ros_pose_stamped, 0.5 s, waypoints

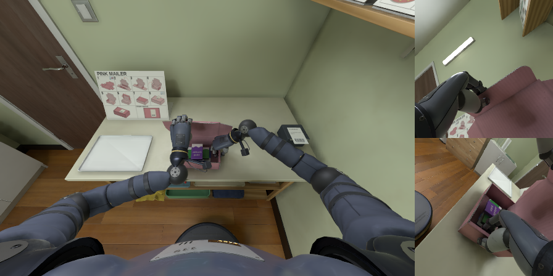R 493 -60 833, 0 1 -100, 3 100 1, 4, tips 15 36 125, 21 55 125, 4 55 125, -12 54 122, -27 53 109. L 537 78 1030, 93 -4 -37, -37 2 -93, 0, tips 16 -41 124, 23 -53 125, 4 -54 125, -13 -55 122, -27 -59 110. Base. Head 0 52. Camera 123 0 1450, 62 0 -79, 0 -100 0
right_pose: {position: {x: 0.4933, y: -0.0599, z: 0.8326}, orientation: {x: -0.013, y: -1.000, z: -0.003, w: 0.000}}
right_gripper: {position: 0.0039}
right_thumb: {thumb_x: 0.0151, thumb_y: 0.0361, thumb_z: 0.1248}
right_index: {index_x: 0.0213, index_y: 0.0547, index_z: 0.1254}
right_middle: {middle_x: 0.0041, middle_y: 0.0553, middle_z: 0.1252}
right_ring: {ring_x: -0.0123, ring_y: 0.0544, ring_z: 0.1218}
right_little: {little_x: -0.0271, little_y: 0.0535, little_z: 0.1093}
left_pose: {position: {x: 0.5367, y: 0.0776, z: 1.0296}, orientation: {x: -0.570, y: 0.599, z: -0.405, w: 0.391}}
left_gripper: {position: 0.0000}
left_thumb: {thumb_x: 0.0158, thumb_y: -0.0407, thumb_z: 0.1240}
left_index: {index_x: 0.0228, index_y: -0.0529, index_z: 0.1254}
left_middle: {middle_x: 0.0036, middle_y: -0.0536, middle_z: 0.1252}
left_ring: {ring_x: -0.0126, ring_y: -0.0549, ring_z: 0.1216}
left_little: {little_x: -0.0270, little_y: -0.0586, little_z: 0.1095}
base: {forward: 0.0000, left: 0.0000, turn_left: 0.000}
head: {pan: -0.001, tilt: 0.907}

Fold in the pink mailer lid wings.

right_pose: {position: {x: 0.4933, y: -0.0600, z: 0.8288}, orientation: {x: -0.015, y: -1.000, z: -0.003, w: 0.002}}
right_gripper: {position: 0.0000}
right_thumb: {thumb_x: 0.0163, thumb_y: 0.0661, thumb_z: 0.1118}
right_index: {index_x: 0.0200, index_y: 0.0401, index_z: 0.1192}
right_middle: {middle_x: 0.0043, middle_y: 0.0513, middle_z: 0.1238}
right_ring: {ring_x: -0.0115, ring_y: 0.0487, ring_z: 0.1192}
right_little: {little_x: -0.0250, little_y: 0.0509, little_z: 0.1081}
left_pose: {position: {x: 0.5397, y: 0.0755, z: 0.9980}, orientation: {x: -0.524, y: 0.549, z: -0.471, w: 0.450}}
left_gripper: {position: 0.0002}
left_thumb: {thumb_x: 0.0185, thumb_y: -0.0602, thumb_z: 0.1160}
left_index: {index_x: 0.0196, index_y: -0.0411, index_z: 0.1203}
left_middle: {middle_x: 0.0046, middle_y: -0.0478, middle_z: 0.1223}
left_ring: {ring_x: -0.0114, ring_y: -0.0504, ring_z: 0.1191}
left_little: {little_x: -0.0258, little_y: -0.0548, little_z: 0.1085}
base: {forward: -0.0001, left: 0.0000, turn_left: 0.000}
head: {pan: -0.003, tilt: 0.907}
